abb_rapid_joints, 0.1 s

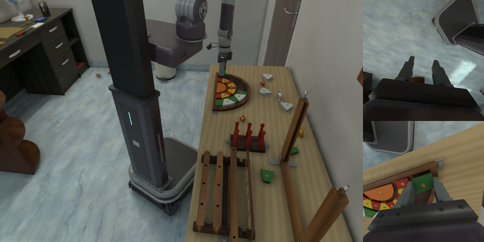R joints -1 53 30 99 0 -2 72, 371 -185 52, -1 0 -100, 95 32 -1, 49. L joints 65 26 39 125 0 -10 65, 151 384 151, 0 0 -100, -76 -65 0, 47. Torso joints 806. Base. Camera -762 -763 745, 60 48 -65, 59 -80 -4
T_ROB_R: MoveAbsJ [-0.7,53.1,30.5,99.1,0.0,-2.4,71.8], vmax, fine, tool0;
T_ROB_R: g_MoveTo 49.0;
T_ROB_L: MoveAbsJ [65.3,25.6,39.5,125.0,-0.3,-10.1,65.2], vmax, fine, tool0;
T_ROB_L: g_MoveTo 46.7;
Set_torso [805.9];
Set_base [0.0,0.0,0.0];

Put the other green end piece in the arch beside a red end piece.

T_ROB_R: MoveAbsJ [-0.5,53.5,29.7,99.8,-5.0,-3.0,76.6], vmax, fine, tool0;
T_ROB_R: g_MoveTo 44.6;
T_ROB_L: MoveAbsJ [65.2,25.6,39.5,125.0,-0.1,-10.1,65.1], vmax, fine, tool0;
Set_base [-0.2,-0.2,0.0];
